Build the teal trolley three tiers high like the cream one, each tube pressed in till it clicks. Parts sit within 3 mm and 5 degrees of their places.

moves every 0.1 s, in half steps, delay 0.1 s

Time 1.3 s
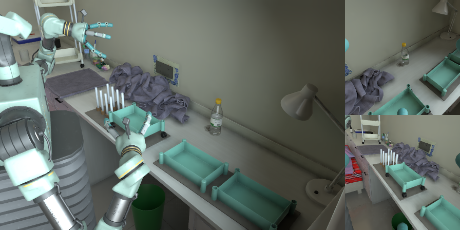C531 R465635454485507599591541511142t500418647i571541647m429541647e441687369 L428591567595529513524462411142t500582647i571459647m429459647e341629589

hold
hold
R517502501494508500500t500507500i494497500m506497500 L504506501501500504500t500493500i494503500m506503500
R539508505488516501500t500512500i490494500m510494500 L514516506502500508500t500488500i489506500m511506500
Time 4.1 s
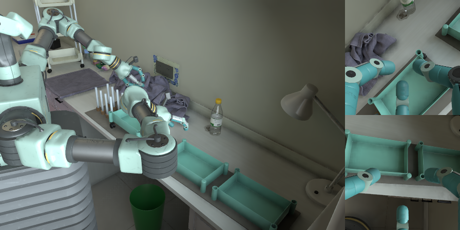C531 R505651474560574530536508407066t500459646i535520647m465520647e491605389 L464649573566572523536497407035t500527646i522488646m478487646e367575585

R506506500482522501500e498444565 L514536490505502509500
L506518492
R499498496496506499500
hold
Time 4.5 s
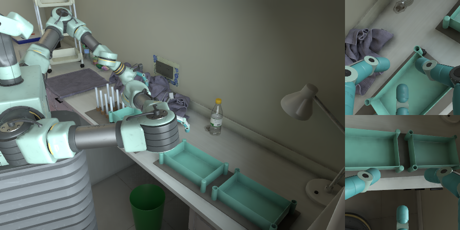C531 R506652474562576518527500404066t500459646i535520647m465520647e491598397 L466654572563574524535500406039t500528647i524486647m476486647e373575585

hold
hold
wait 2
L497496497
R497496497 L495494497
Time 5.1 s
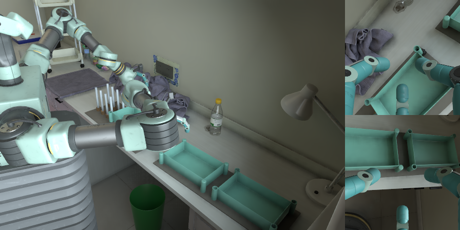C531 R506652474562576517526500404066t500459646i535520647m465520647e491598397 L466654572563574524535500406039t500528647i524486647m476486647e373575585

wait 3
L499496496
hold
L498494501501498502500
L493492506502498501500
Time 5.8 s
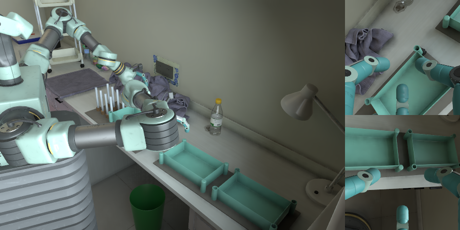C531 R506652474562576517526500404066t500459646i535520647m465520647e491598397 L465654572563574524535500406039t500528647i524486647m476486647e373575585

L488488516502496499500
L482484524504494499500
L478480532506492498500
L472478540506490498500
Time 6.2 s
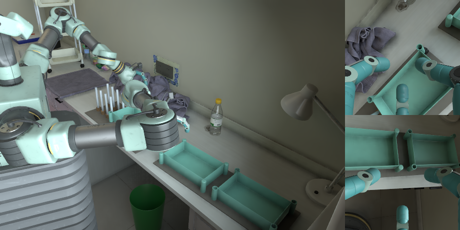C531 R506652474562576517526500404066t500459646i535520647m465520647e491598397 L464653574562574525537501407039t500528647i524486647m476486647e371574585

L468476547508488498500e465492500
L461474551508488498500e456494500
L456472557508486498500e452494500
L451472558506486498500e444500500
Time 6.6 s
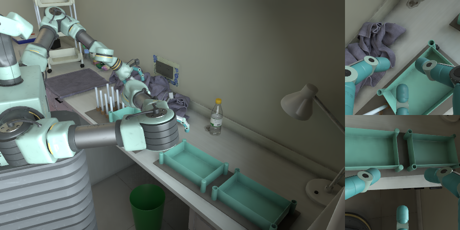C531 R506652474562576517526500404066t500459646i535520647m465520647e491598397 L460650582562572531542504409039t500528647i524486647m476486647e365574585

L447474560505484496500e440506501
L442476559505484496500
L440480557503482497500
L439484554501482498500
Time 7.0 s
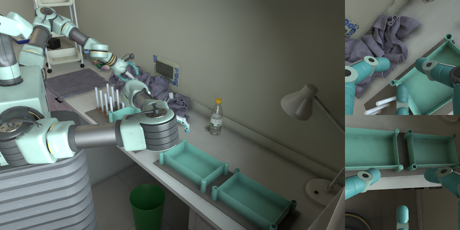C531 R506652474562576517526500404066t500459646i535520647m465520647e491598397 L452646592560570538549505413039t500528647i524486647m476486647e354574585

L440490549499484498500
L440496543499486498500e436538502
L444502535497488497500e440548503
L447510526495488497500e443554504
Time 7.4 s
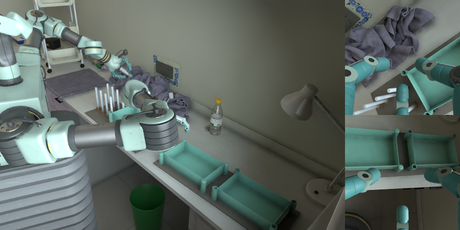C531 R506652474562576517526500404066t500459646i535520647m465520647e491598397 L443644600558569543556505417040t500528647i524486647m476486647e343578585

L454516520493490496500e449560505
L462524511491490497500e461568508
L471532507489490497500e467574510
L482538497489490497500e483582513
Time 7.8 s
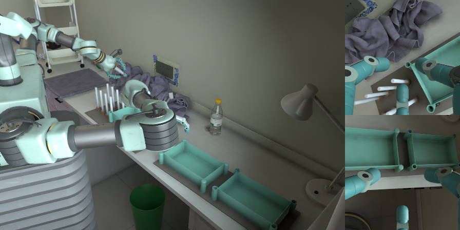C531 R506651474562576517526500404066t500459646i535520647m465520647e491598397 L434647605556570544562500421040t500528647i524486647m476486647e332590586

L495542489486494496500e489590514
L506540479486498496500e504586513
L519538472487502498500e515588516
L528536462489504499500e527580515
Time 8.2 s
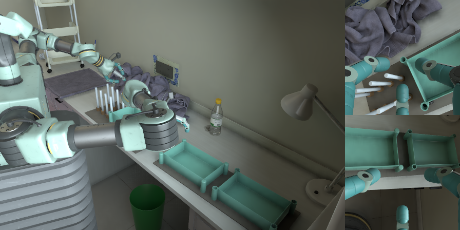C531 R506652474562576517526500404066t500459646i535520647m465520647e491598397 L434654603557572540564493423040t500528647i524486647m476486647e331602587

L537532456489508499500
L546526451491510498500
Re499502502 L551518447494512500500e552560514
L556512444496514499500e561552515
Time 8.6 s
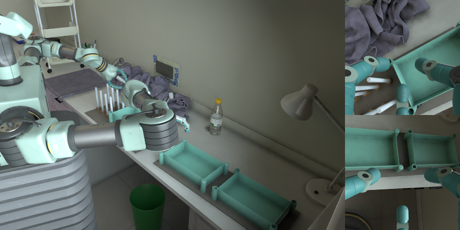C531 R506652474562576517526500404066t500459646i535520647m465520647e491598397 L439659598558574535561488422040t500528647i524486647m476486647e335610589

L558504441498516501500e567538514
L561500438501518502500e573528514
L558492441503520503500e572522510
L554488444503518503500e569512509
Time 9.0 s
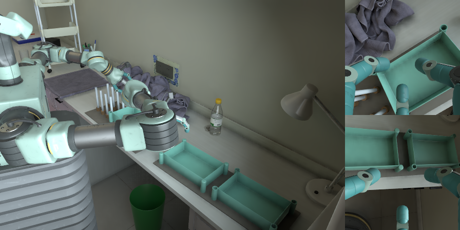C531 R506652474562576517526500404066t500459646i535520647m465520647e491598397 L448661590560574529555487418040t500528647i524486647m476486647e344617591

L549484448505518503500e567502507
L546482451507516502500e564496506
L541480455509516502500e560490505
L538478460509514503500e556490504
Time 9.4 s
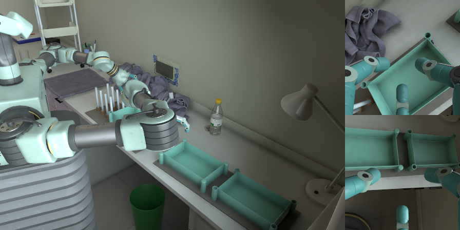C531 R506652474562576517526500404066t500459646i535520647m465520647e491598397 L456660582562575524547490412040t500528647i524486647m476486647e354618592

L533478463509514503500e554488501
L528480469509512503500e548486500
L524480474509510502500e543484498
L518484478509508502500e534484500
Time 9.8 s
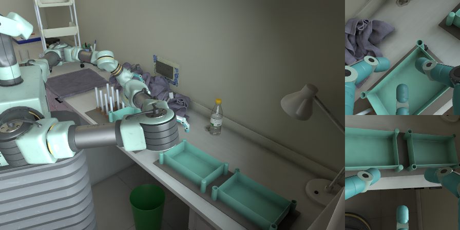C531 R506651474562576517526500404066t500459646i535520647m465520647e491597397 L462657576562575523541495409040t500528647i524486647m476486647e362616593

L515484481507508502500
L512486484
L507488488504504501500
hold
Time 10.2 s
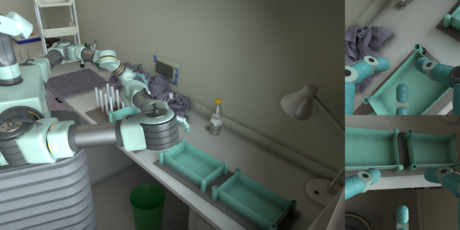C531 R506652474562576517526500404066t500459646i535520647m465520647e491598397 L465655573562575524537499407040t500528647i524486647m476486647e366614593

hold
hold
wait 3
L501498496
hold
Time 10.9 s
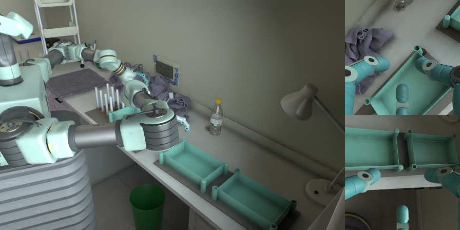C531 R506652474562576517526500404066t500459646i535520647m465520647e491598397 L465654573563574524536500407040t500528647i524486647m476486647e367613593

hold
hold
hold
B500503501
B500509504
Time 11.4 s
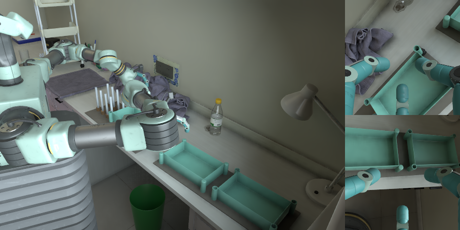C531 R506652474562576517526500404066t500459646i535520647m465520647e491598397 L466655572563574524536500407040t500528647i524486647m476486647e368613593

R498498499 B500517508
L495498504 B500524512
B500532515
B500539518
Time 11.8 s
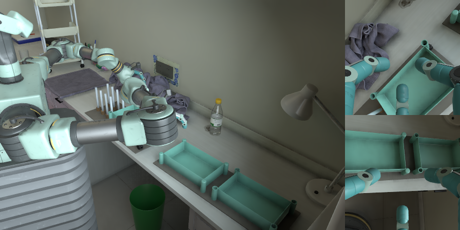C531 R502652485562576519529500404066t500459646i535520647m465520647e489598409 L459654583562574526539500408040t500528647i524486647m476486647e360613601

B499546521
B499551524
B499556526
B499560528
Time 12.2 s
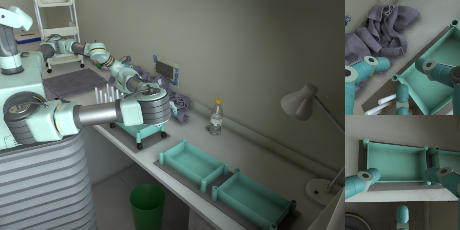C531 R492652512560576523535500406066t500459646i535520647m465520647e483598435 L442654607560574530544500410040t500528647i524486647m476486647e343613618

B499564530
B499566531
B499568532
B498568532
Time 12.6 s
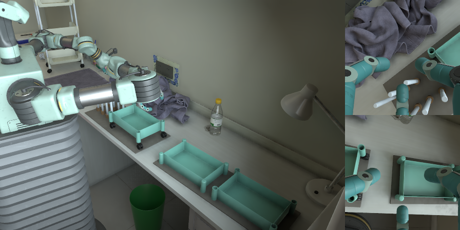C531 R478652542558576527542500409066t500459646i535520647m465520647e477598460 L422654633558574534551500414040t500528647i524486647m476486647e325613634

B498568532
B498567531
B499565530
B499562529
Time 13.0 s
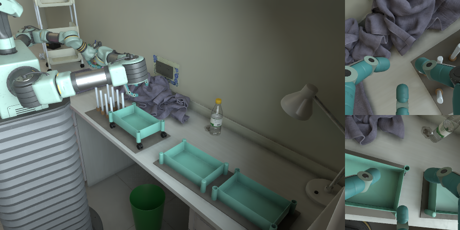C531 R458652577556576532550500413066t500459646i535520647m465520647e464597495 L394654662555574539558500419040t500528647i524486647m476486647e297613654

B499558527
B499553525
B499547522
B500541520
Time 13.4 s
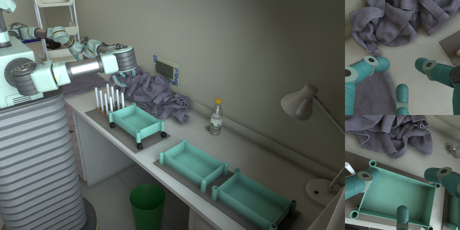C531 R439652604553576536556500417066t500459646i535520647m465520647e452598523 L369655684552574543564500423040t500528647i524486647m476486647e273613670

B500535516
B500528513
B500520509
B500512506
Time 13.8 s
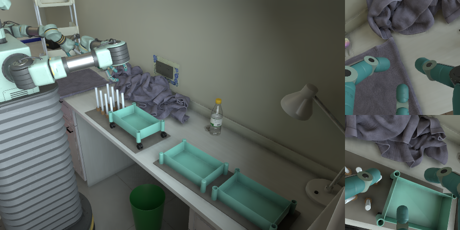C531 R427652620552576539560500420066t500459646i535520647m465520647e441598542 L353655697550574545568500426040t500528647i524486647m476486647e255613680

hold
hold
hold
hold
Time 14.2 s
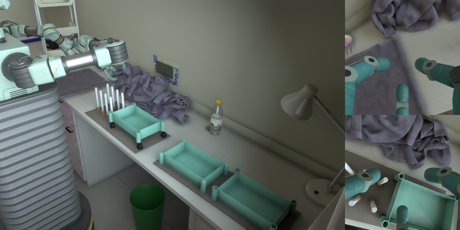C531 R426652621551576539560500420066t500459646i535520647m465520647e441598544 L352654697549574546568500427040t500528647i524486647m476486647e254613680

hold
hold
hold
hold
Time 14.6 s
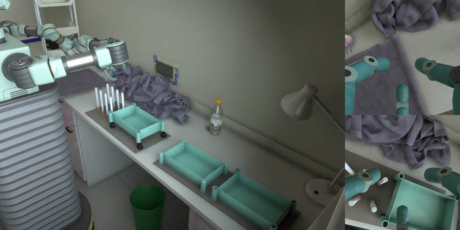C531 R426652621551576539560500420066t500459646i535520647m465520647e440598544 L352654698549574546568500427040t500528647i524486647m476486647e253613680

hold
R502506499498506507500e498500507 L501496496
R503516503496512514500e494498514
R505530509492522523500e492498521
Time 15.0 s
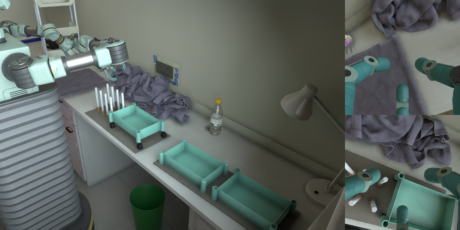C531 R426653621550578537559501419066t500459646i535520647m465520647e440597545 L352654697549574546568500427040t500528647i524486647m476486647e253613680

R506538513491528528500e491504526
R508542514491530532500e493518525
R508544514491532534500
R510546514490532536500
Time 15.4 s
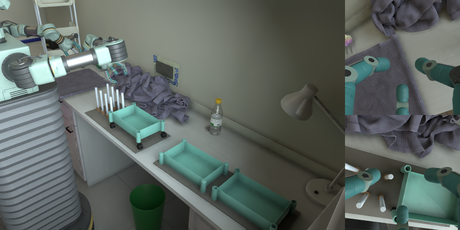C531 R427658623544586527547504412066t500459646i535520647m464520647e439597548 L352654698549574546568500427040t500528647i524486647m476486647e253613680

R510546514490532536500
R510544514489532534500
R508542512489532534500
R507542510489532534500
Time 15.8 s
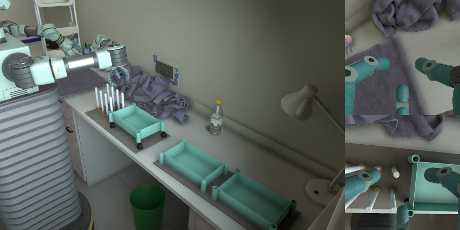C531 R428667626528595514528506404066t500459646i535520647m464520647e438605552 L352654698549574546568500427040t500528647i524486647m476486647e253613680

R507542508489532534500
R506548507489532534500
R506552505491532534500
R505550503492530529500
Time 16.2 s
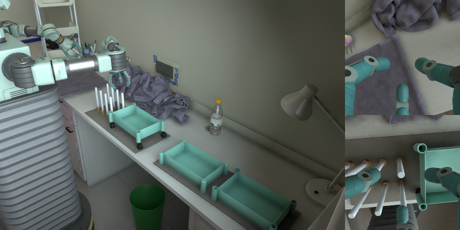C531 R429675627512599504510503401066t500459646i535520647m464520647e436612555 L352654698549574546568500427040t500528647i524486647m476486647e253613680

R504542501493524525500
R502526499494516516500
hold
hold
